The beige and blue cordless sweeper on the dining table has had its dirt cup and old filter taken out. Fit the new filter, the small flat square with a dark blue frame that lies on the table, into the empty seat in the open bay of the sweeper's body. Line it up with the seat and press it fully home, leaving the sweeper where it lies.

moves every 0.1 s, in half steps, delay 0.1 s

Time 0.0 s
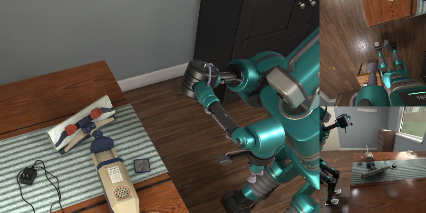C546 R568739417500600500459500591040e533706476

hold
R488506511500502500500
R469516527500504500500
R449524543500506500500
R437530553500506500500
R432534558500506500500
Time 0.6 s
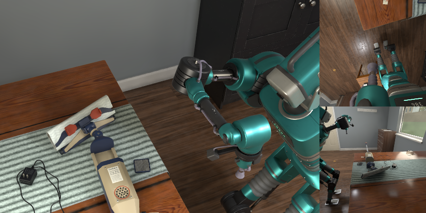C546 R558744425500600500462500593040e526709486

R430534561500506500500
R430532561502506500500
R430534559502508500500
R430534559500508500500e481522579
R428534561500506502500e487518580
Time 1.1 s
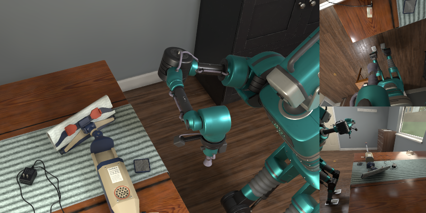C546 R538753442500600500469500595040e517717508

R430532561502506502500
R430534559502506500500
R430534559500506500500
R430534559500506500500
R430534559500506500500
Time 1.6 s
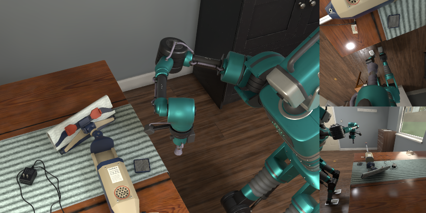C546 R518763459500600500474500597040e516725528

R430536559500506502500
R432538558500506502500
R435544555500506500500e510518541
R439554551500508500500e511516537
R444564548500508502500e510522531
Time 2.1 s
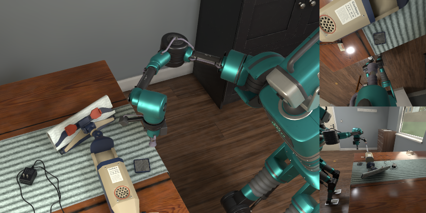C546 R498777475500600500481500598040e519731542

R458570535500506502500e506528519
R476572521500506500500
R488560511
R495548505500502502500
R500534500
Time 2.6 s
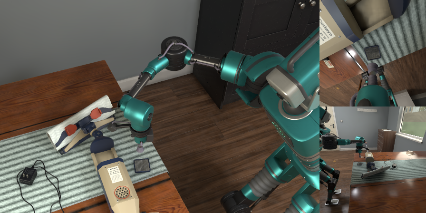C546 R493793480500600500485500599040e519738544

R502522500
R500512500
R500506500
R500504500
hold
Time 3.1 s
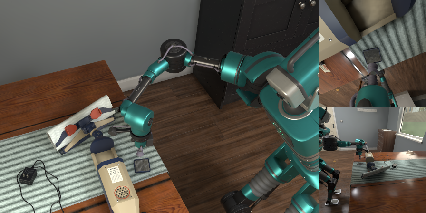C546 R493796480499600500485500599040e519739544

hold
R502502500
R506520497
R507540496
R506548499
R504546499500500500460
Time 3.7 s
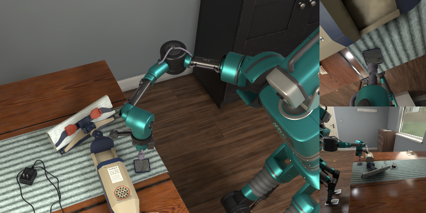C546 R494802479500600500485500599040e519743543

R502542500
R500534500
R500526500
R500520500
hold
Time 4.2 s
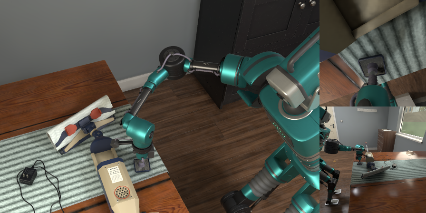C546 R494812479500600500485500599000e519746542

hold
hold
R502496500
R502482500
R500458500
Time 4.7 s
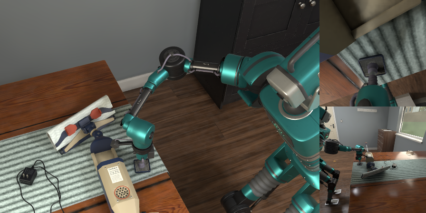C546 R494811479500600500485500599000e519746542

R500438500
R500428500e499462506
R500432500
R500458500
R500486500
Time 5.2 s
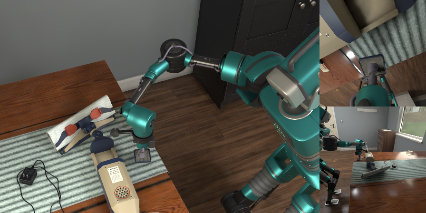C546 R494794479499600500485500599000e520738544

hold
hold
hold
R498474500
R494446501500498500500
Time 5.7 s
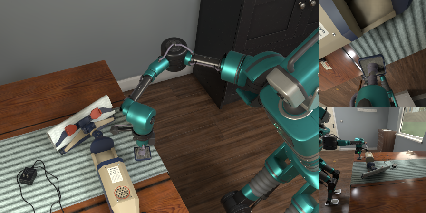C546 R494791479500600500485500599000e520737544

R474436503500494500500
R447442502500488500500
R425462503500484500500
R413480505500484500500
R409494506500486502500
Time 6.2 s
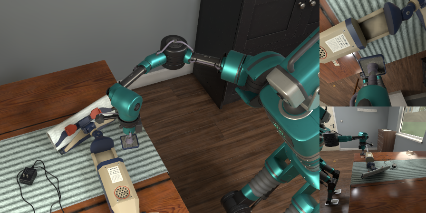C546 R478778480501600500474500597000e518733538

R409506506500486502500
R425520504500484502500
R446530505500486502500
R472532501502492502500
R492532500
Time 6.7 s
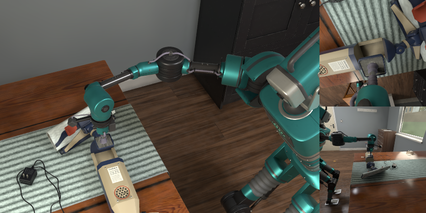C546 R461784481500600501462500593000e515736526

R498524500500500502500
R500516500
R500510500
R500506500
hold
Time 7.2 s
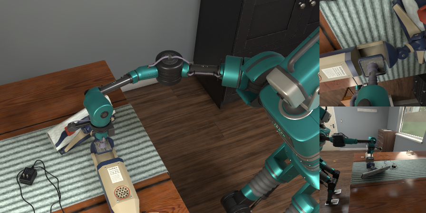C546 R461788481500600500462500593000e515738526

hold
hold
R506522499
R512544498
R510552498
R504552499
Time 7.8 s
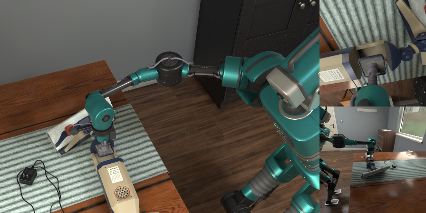C546 R462794481500600501462499593000e515741526

R502550500
R500546500
R500536500
R500528500
R500524500
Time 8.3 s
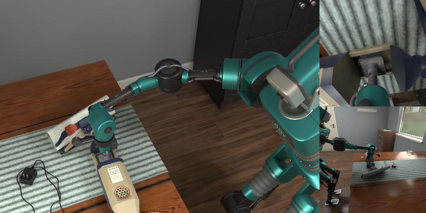C546 R463806481500600500462500593000e516747524

R500524500
R500524500
R500526500
R500524500
hold
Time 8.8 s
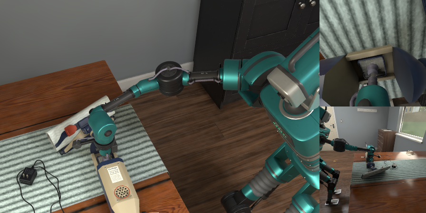C546 R463809481499600500462500593000e516748524

hold
R500506500
R500496500
R500492500
R500492500
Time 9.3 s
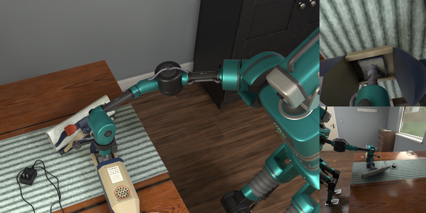C546 R463809481500600501462499593000e516748524

R500492500
hold
hold
hold
R500500500
R500502500500500500530
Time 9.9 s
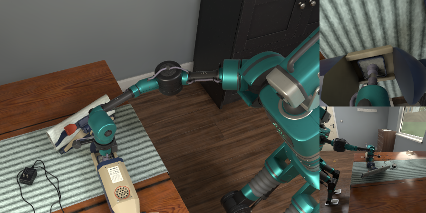C546 R463808481500600501462499593000e516748524

hold
R500500500
hold
hold
hold
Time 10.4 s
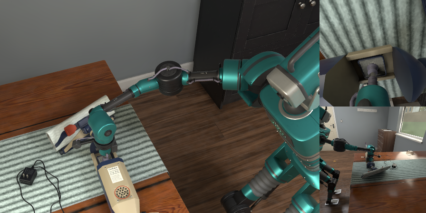C546 R463808481500600500462499593040e516748524

hold
R500500500
R500492500
R500472500
R500448500
R502424502
R502408500
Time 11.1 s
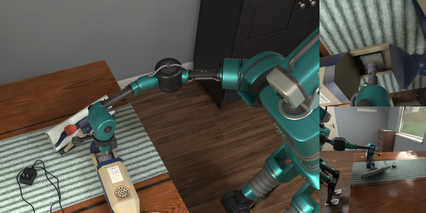C546 R463800481500600501462499593040e515742526

R500408500
R500420500
R500442500
R500464500
R500484500
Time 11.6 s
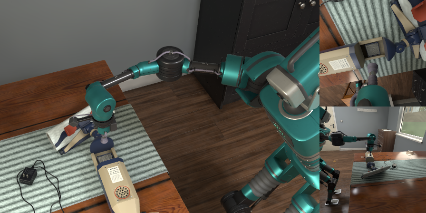C546 R463779481500600500462499593040e515734528

hold
hold
hold
hold
hold
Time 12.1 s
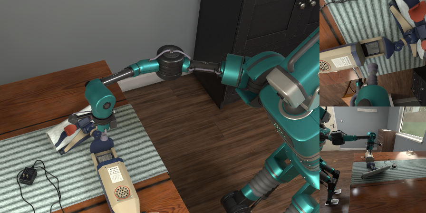C546 R463777481500600501462499593040e515733527

hold
hold
hold
hold
hold
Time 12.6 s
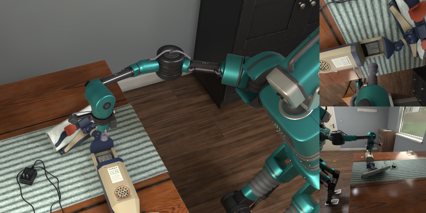C546 R463778481500600501462499593040e515733527

done
